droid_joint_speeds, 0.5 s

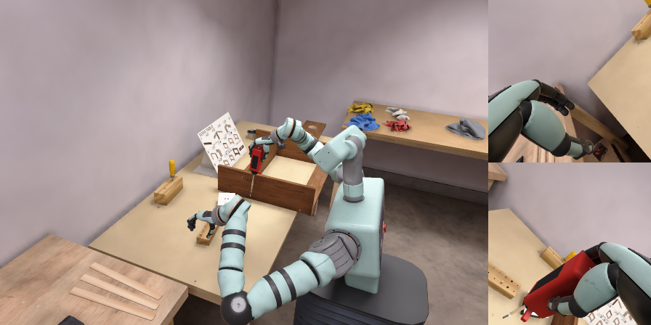R joints 82 65 -22 126 116 -138 114, 495 -198 1118, 21 0 -98, 98 0 21, 37, tips 13 14 105, 18 64 105, 3 63 105. L joints 61 64 -23 128 83 -114 95, 536 221 1012, 26 0 -97, -97 0 -26, 48, tips 12 -9 105, 17 -70 106, 4 -69 105. Torso joints 173. Base. Camera 64 1030 1787, 33 -82 -47, -92 -39 4

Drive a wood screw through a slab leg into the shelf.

[0.00, 0.00, 0.00, 0.00, 0.00, 0.00, 0.00, 0.73, 0.000, 0.000, 0.000, 0.000, 0.000, 0.000, 0.000, 0.000, 0.000, 0.00, 0.00, 0.00, 0.00, 0.00, 0.00, 0.00, 0.40, 0.000, 0.000, 0.000, 0.000, 0.000, 0.000, 0.000, 0.000, 0.000, 0.000, 0.006, -0.230, 0.000]
